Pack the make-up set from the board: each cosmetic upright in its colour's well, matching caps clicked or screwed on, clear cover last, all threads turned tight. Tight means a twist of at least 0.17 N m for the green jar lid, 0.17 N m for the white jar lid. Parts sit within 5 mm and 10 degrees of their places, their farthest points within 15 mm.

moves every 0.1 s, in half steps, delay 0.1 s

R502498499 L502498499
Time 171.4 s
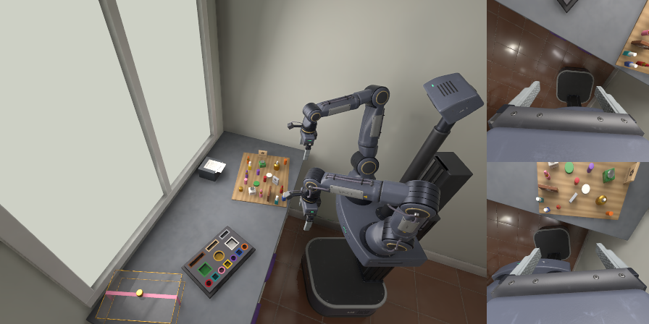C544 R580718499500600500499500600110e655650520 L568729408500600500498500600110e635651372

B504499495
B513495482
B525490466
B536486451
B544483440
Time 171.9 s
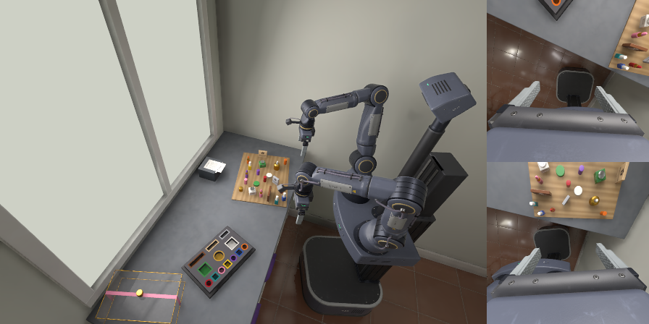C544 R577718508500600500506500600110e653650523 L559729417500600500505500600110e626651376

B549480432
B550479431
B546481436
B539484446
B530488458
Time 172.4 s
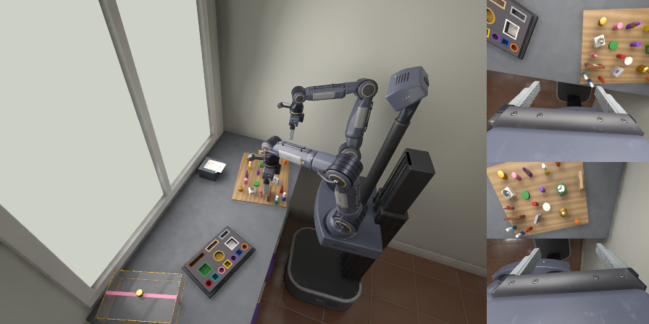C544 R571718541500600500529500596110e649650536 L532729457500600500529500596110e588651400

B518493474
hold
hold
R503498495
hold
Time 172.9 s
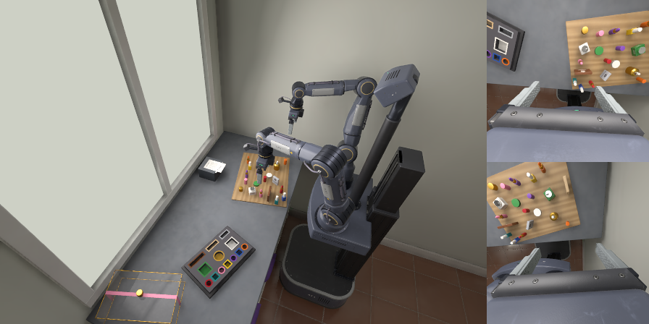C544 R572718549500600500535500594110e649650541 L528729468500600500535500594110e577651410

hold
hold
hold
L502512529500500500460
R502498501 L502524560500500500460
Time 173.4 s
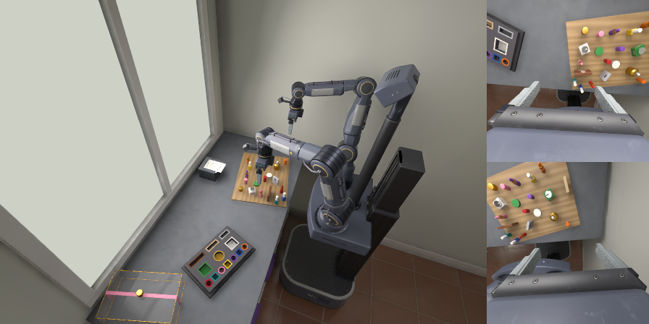C544 R571718549500600500535500594110e649650541 L527729468500600500535500594110e576651410

R504500505500502500500 L504534589500500500460
R506500506 L510536601
R506498506500504500500 L522534606
R506498506500504500500 L531530608501502502460
R509498508500504500500 L539526605501502502472
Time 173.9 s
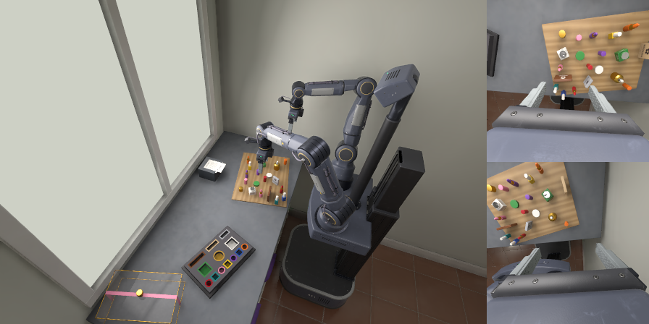C544 R572718551500600500537500593110e649650541 L530738493500600500535500594077e568655427

R509500508500504500500 L544522602
R509498508500504500500 L551516597
R509498508500506500500 L556514594
R509498510 L560522593502502499500
R507500508500504500500 L559534591
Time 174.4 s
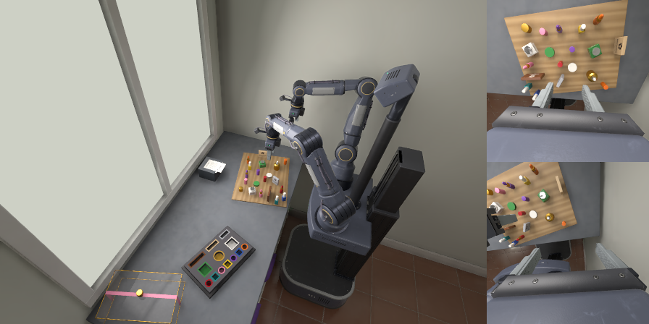C544 R574718553500600500541500591110e650650541 L543744520500600499535501593056e567661448

R506498506500504500500 L552554580
R506498506500504500500 L543570566
R506498505500504500500 L530580543
R505498503 L517578522
R502498501 L506558506
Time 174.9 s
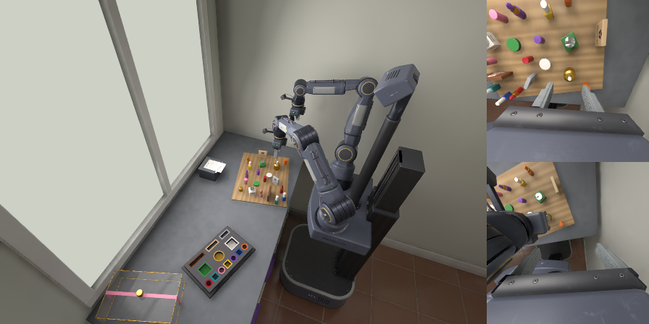C544 R575718556500600499544500590110e651650540 L554761538500600499536501593056e570671467

R502498501 L502532499
R502498499502502499500 L501510498
hold
R501498496501500502500 L501498498
R501500498
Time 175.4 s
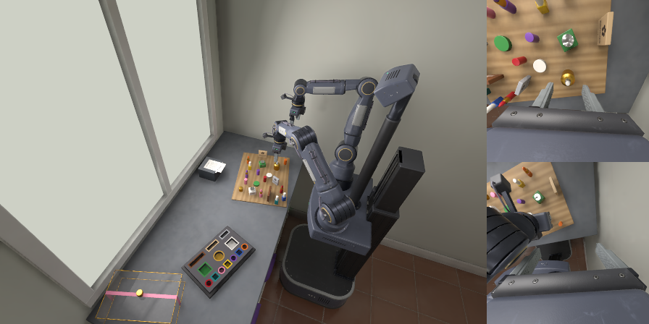C544 R575718556500600500545500589110e651650540 L554767539500600500536500593056e569674470

R503500497500500500500
hold
R501498498
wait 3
R503498495
R503496495 L503496495
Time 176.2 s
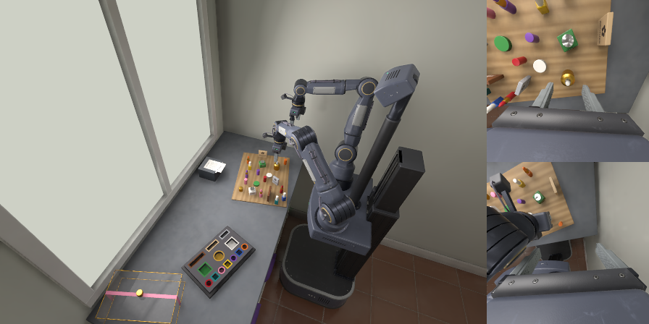C544 R575718556500600500545500589110e651650540 L554767539500600500536500593056e569674470

hold
L501498498
hold
hold
L503518497501502502500
L507540496
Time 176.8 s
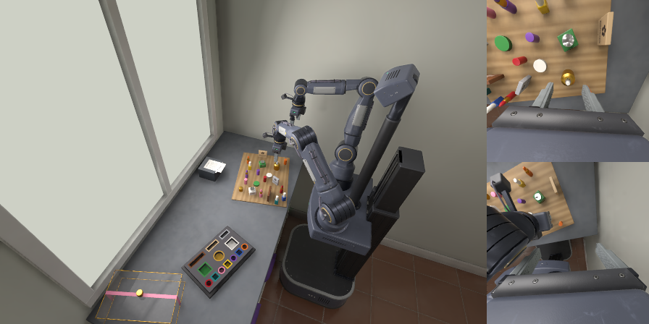C544 R576718556500600500545500589110e652650540 L554767539500600500536500593056e569674470

L507558496
L502562499
L499556498
L499546498
L501530498
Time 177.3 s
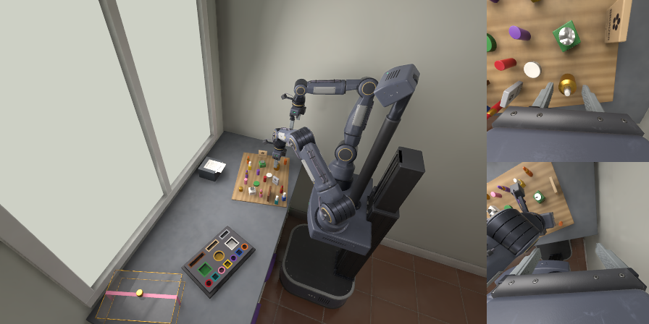C544 R576718556500600500545500589110e652650540 L555781539500600500537500593056e568679474

L501514498
L501504498
L499500498
hold
hold
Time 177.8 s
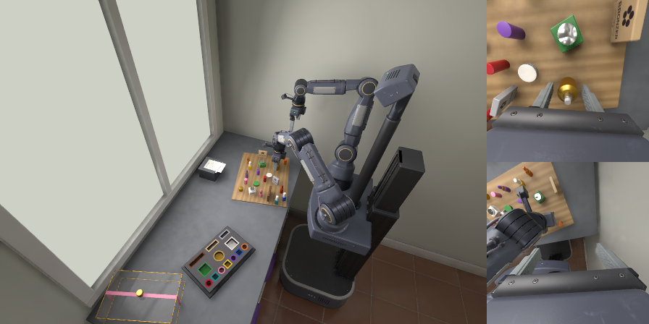C544 R576718556500600500545500589110e652650540 L555786538500600500537500593056e567681476

hold
L501498498500500500460
L501498498500500500460
L501498498500500500460
L501498498500500500460
L501498498500500500460
hold
L501482498
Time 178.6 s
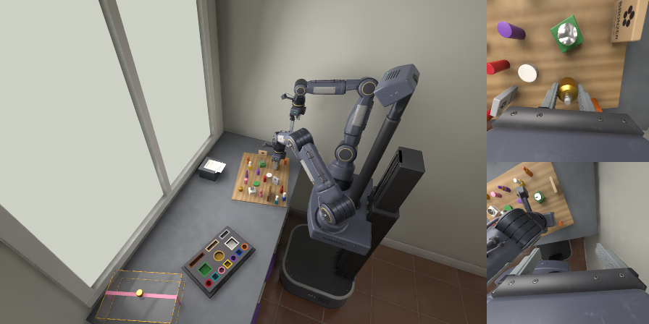C544 R576718556500600500545500589110e652650540 L555786538500600500537500593036e567682476

L498456494
L492430480
L480420456e489452445
R501498496 L467428433
L455450415500498500500
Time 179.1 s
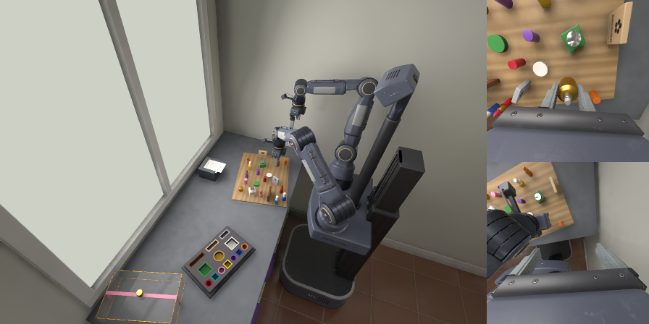C544 R576718556500600500545500589110e652650540 L553773534499600500537500593036e567674468

L450470405
L448484399
L449494401500498500500
L447498397
L448498399
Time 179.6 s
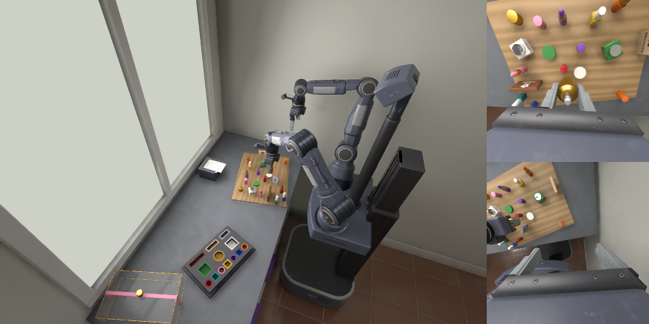C544 R576718556500600500545500589110e652650540 L540766510499600500536500593036e562664448

L448498399
L448498399498498501500
L451500400
L449500401500498500500
L449498401
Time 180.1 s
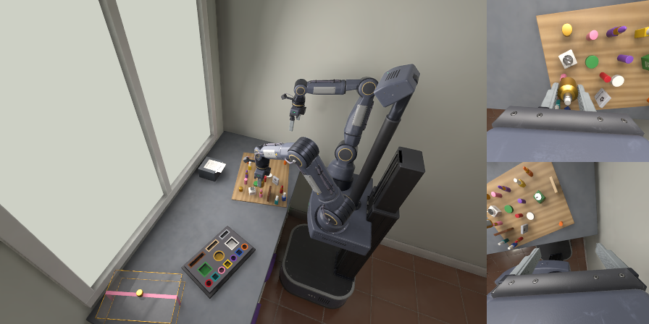C544 R576718556500600500545500589110e652650540 L526766483499600500535500594036e560660431

L448498399500498500500
L449498401
L447498397498498501500
L448498399
L448498399500498500500
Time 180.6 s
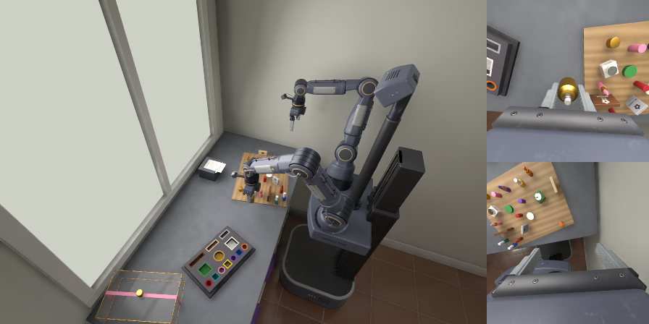C544 R575718556500600500545500589110e652650540 L512766457500600500533500594036e559659416

L449500401
L448500399500498500500
L448500399
L449498401
L449498401498498501500
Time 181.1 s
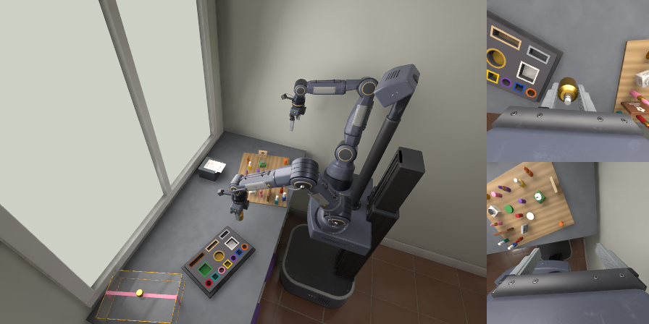C544 R575718556500600500545500589110e652650540 L498766430500600500532500595036e557662405

L449500403
L449502403
L452506404500498500500
L452514404
L457528415
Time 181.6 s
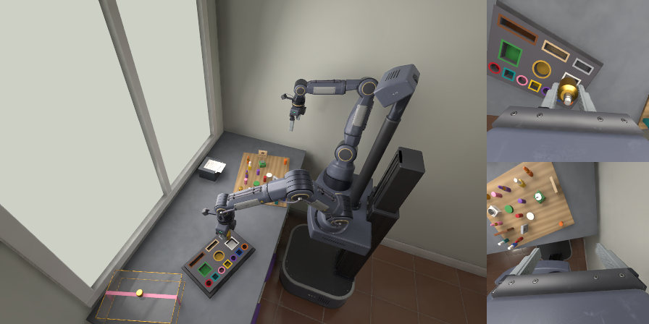C544 R575718556500600500545500589110e652650540 L484767404500600500531500595036e551669398

L467544433
L479546460
L493532483
L499516498
hold
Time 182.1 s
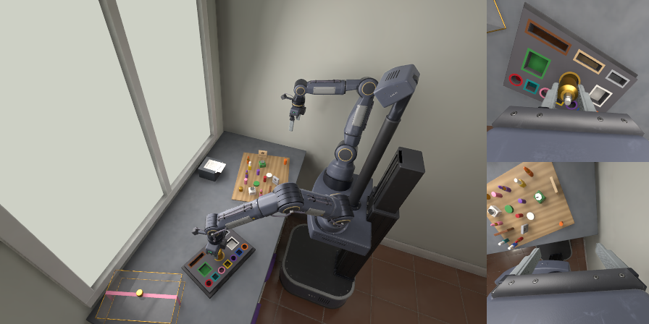C544 R575718556500600500545500589110e652650540 L476777389500600500530500595036e544679393

hold
hold
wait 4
L503498503
hold
L502496501
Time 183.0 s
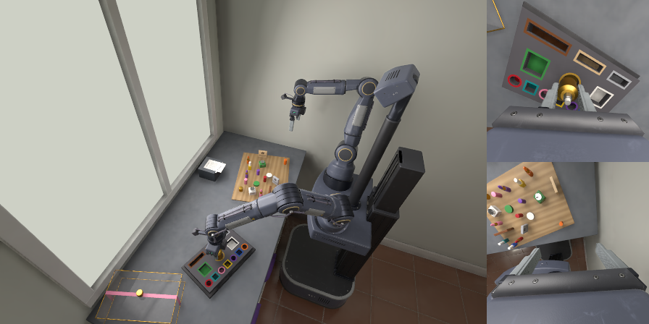C544 R575718556500600500545500589110e652650540 L476778389500600500530500595036e543679393

hold
hold
L503508503501500502500
L506520505
L506524505
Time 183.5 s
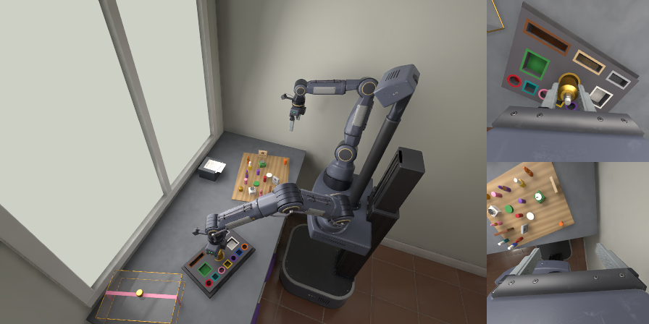C544 R575718556500600500545500589110e652650540 L476778390500600500530500595036e543679393

L502522501e493514492
L502516499
L502510499
hold
L502500501
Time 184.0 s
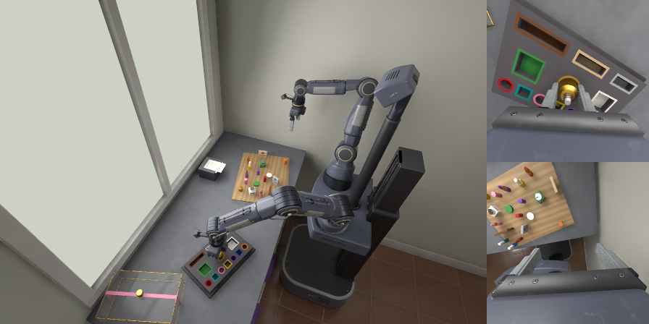C544 R575718556500600500545500589110e652650540 L476783390499600500530500595036e542681392

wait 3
L502498499500500500520
R504500501 L502492499
R505500503 L502466499
R505498503500502500500 L503436503
R506498505 L510416518
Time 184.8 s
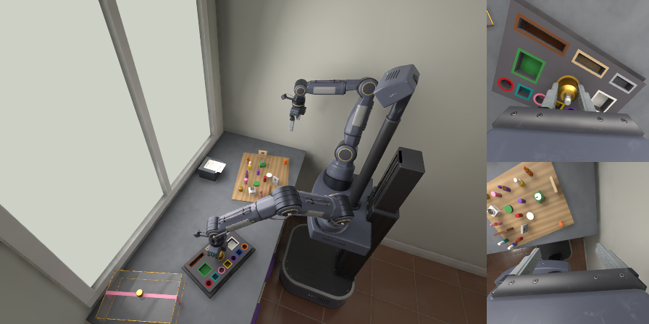C544 R576718556500600500545500590110e652650540 L476781390500600500530500595040e543680392

R506500505500502500500 L519414540500496500500
R506500506 L529438568500492500500
R506500506500502500500 L538466591500488500500
R506498506500504500500 L542486602500486500500
R506498506 L543492606500484500500
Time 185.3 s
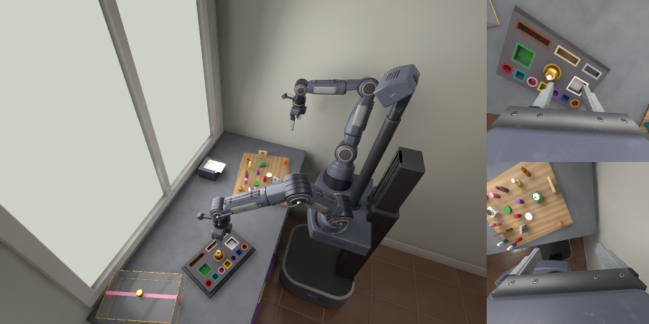C544 R577718557500600500546500589110e652650540 L482765403499600500525500597056e551669397

R508498506501502502500 L545496607500484500500
R508500506501504502500 L545498605502484499500
R508500506500504500500 L544498604502484499500
R506500506 L544498602500484500500
R506498506500502500500 L544498604500484500500
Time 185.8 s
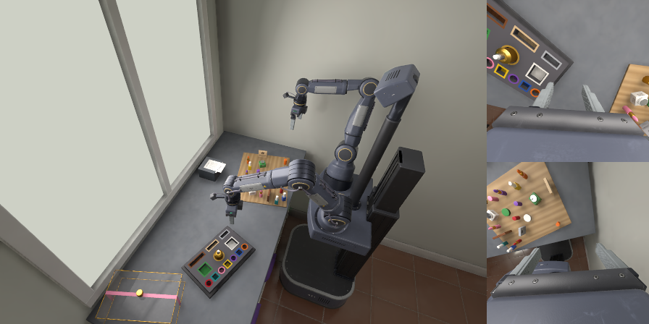C544 R578718559500600500549500587110e653650539 L493764431499600500511500599056e555663408

R508498506500504500500 L542498604502484499500
R508498506500504500500 L542498604502484499500
R506500506500504500500 L543500606502484499500
R506500506 L544500604500484500500
R506498505500502500500 L544504604500484500500
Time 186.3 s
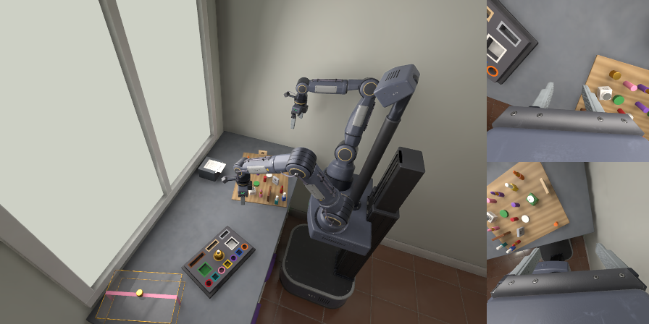C544 R579718561500600500552500586110e654650539 L504764459499600500496500600056e557661421

R507498504500502500500 L544510604502484499500
L540522596502486499500
R504498501500502500500 L532538578500490500500
R502498501 L523550556
R502498501 L513542528
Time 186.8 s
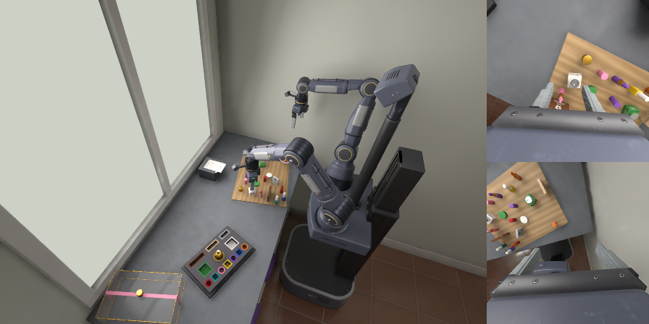C544 R580718562500600500553500585110e654650538 L514769485500600500483500599056e556664438

L505526509
R503498497 L501510498
hold
hold
hold
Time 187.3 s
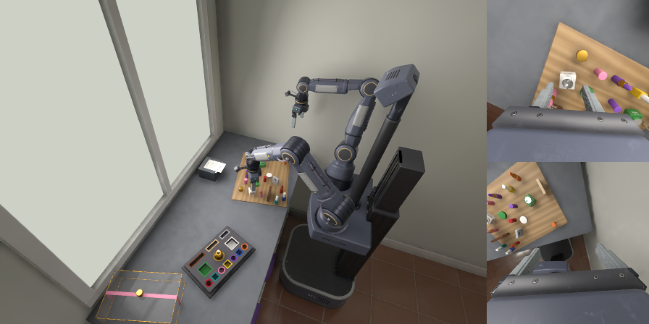C544 R581718563500600500553500585110e654650538 L516775489500600500483500599056e555667442

hold
hold
hold
L501500498
L501500496
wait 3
L502518499502498499500
L501538498
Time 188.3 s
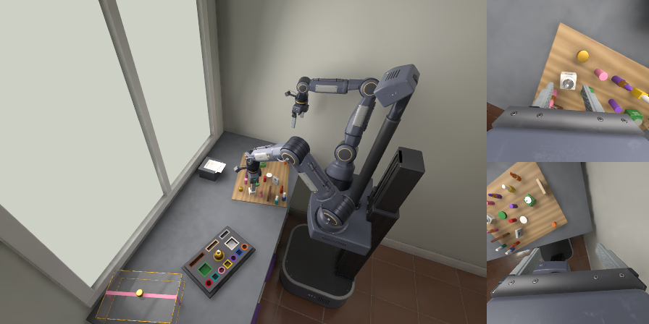C544 R581718563500600500553500585110e654650538 L516775489500600500483500599056e555667442

L503544497
L501538498
L502526499
L502514499
hold
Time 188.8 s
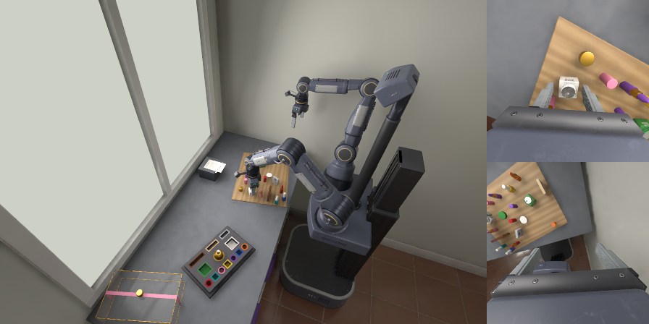C544 R581718563500600500553500585110e654650538 L516785489500600501482499598056e551671445

L501500498
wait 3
L502498499500500500460
L501498498500500500460
L501498498500500500460
hold
L502500499500500500460
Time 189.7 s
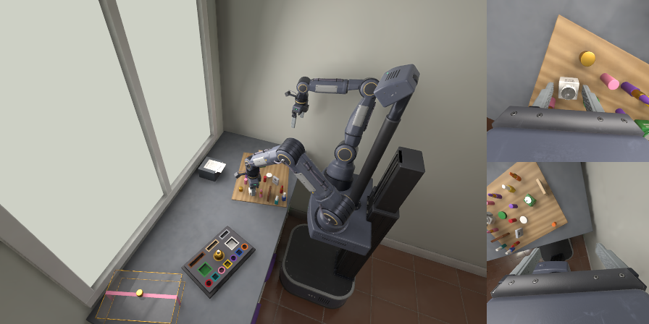C544 R581718563500600500553500585110e654650538 L516786489500600500482500598050e551672445

L502500499500500500463
hold
hold
L501486496
L500462492500498500500e508484479
L491442471500492500500e513472460
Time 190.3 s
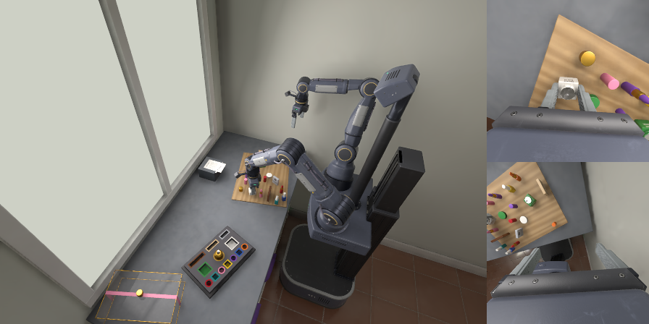C544 R580718563500600500553500585110e654650538 L516785488500600500482500598037e551671445

L482440441500486500500
L476452413500480500500
L473470404500476500500
L470484396500474500500
L469494399500474500500
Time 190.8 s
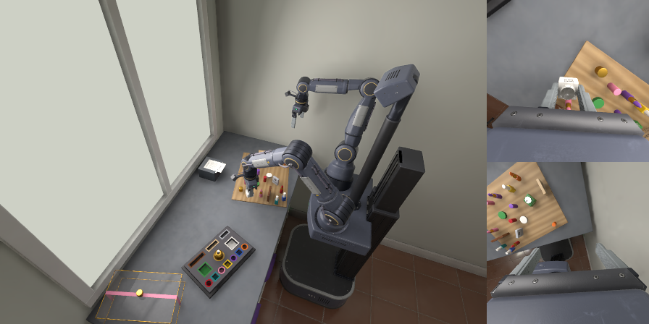C544 R581718563500600500553500585110e654650538 L511772472500600501468499595037e555664431

L468496397500474500500
L470498394498476501500
L470498396498476501500
L470498396500474500500
L470498394500474500500
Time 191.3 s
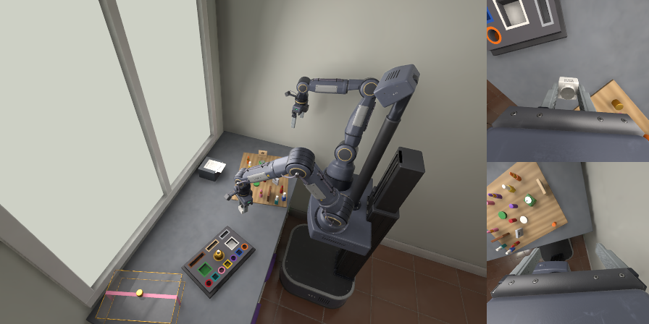C544 R581718562500600500553500585110e654650538 L503772445500600500447500585037e556662419

L471500398500474500500
L469502399498474501500
L469504399499476502500
L473508404501482502500
L480516420500490500500
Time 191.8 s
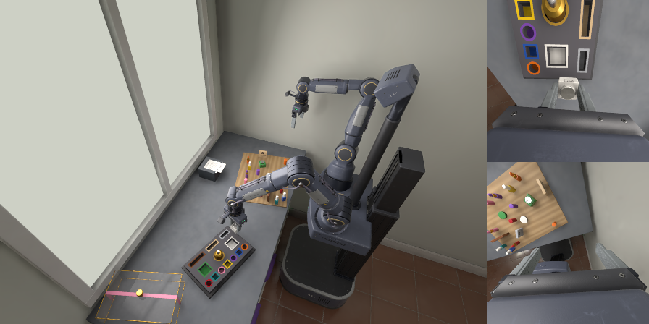C544 R580718562500600500553500585110e654650538 L494772418500600500429500570037e554664409

L485520446500494500500
L493518477
L501510496
hold
hold
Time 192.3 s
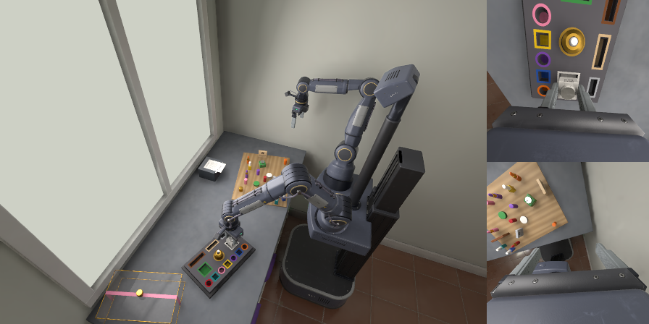C544 R580718562500600500553500585110e654650538 L491777406500600501425499566037e551667405

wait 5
L501498502
hold
hold
hold
L502510499
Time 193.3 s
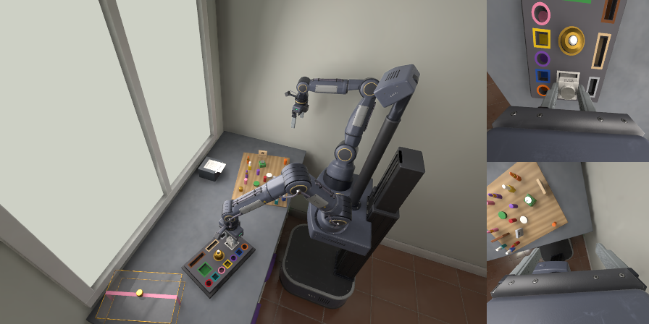C544 R580718562500600500553500585110e654650538 L491777406499600500425499566037e551667405

L499522498
L499528498
L502526499
L502518499
L502510499
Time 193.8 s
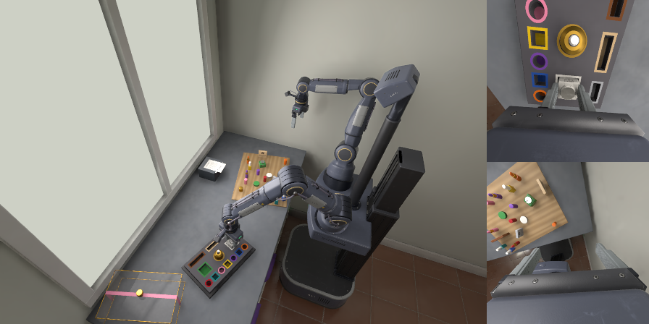C544 R580718562500600500553500585110e654650538 L490783406500600500425499566037e548670405

L502504499
hold
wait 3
L502500499498500501519
R502500501 L502496501
R502500501501502502500 L504472505
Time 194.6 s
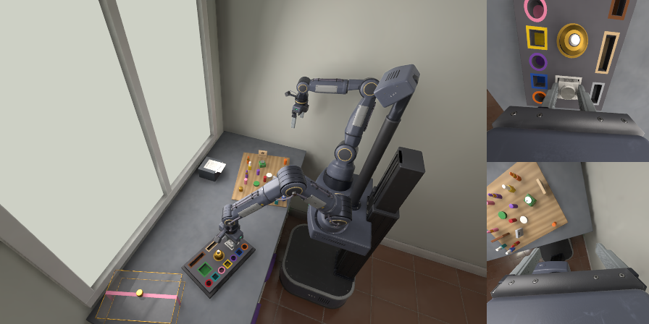C544 R580718562500600500553500585110e654650538 L490784406499600500425500566037e547671406

R504498501 L505446515
R507498502 L516442545500504500500
L526456578500508500500
R504500505499502498500 L530474598500512500500
R506500505 L532486603500514500500e513486529
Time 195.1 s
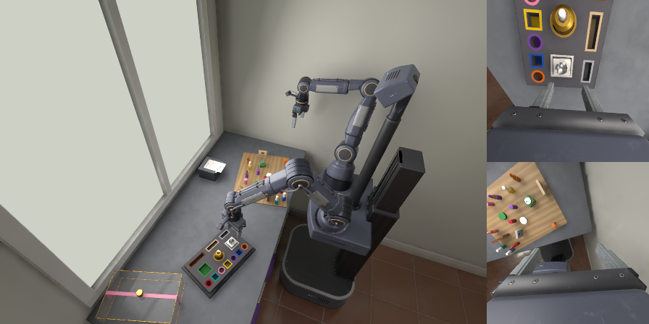C544 R581718563500600500554500584110e655650538 L494773418499600500428500569056e553665409

R506500505500502500500 L534494605500514500500
R507498502501502502500 L534496603502514499500
R507498502 L534498603502516499500
R507498504500502500500 L534500603500516500500
R506500505500504500500 L534500603500516500500
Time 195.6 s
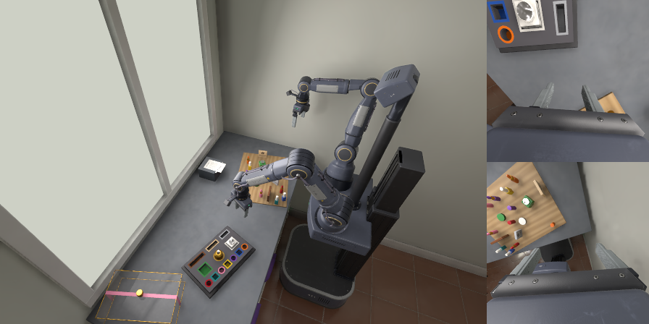C544 R582718564500600500556500583110e655650538 L502772445499600500438500578056e556662418

R506498505 L534498605500516500500
R507498504500502500500 L534498603500516500500
R507498504500502500500 L534498603500516500500
R507500504500504500500 L533500601502516499500
R506500505 L534500603502516499500
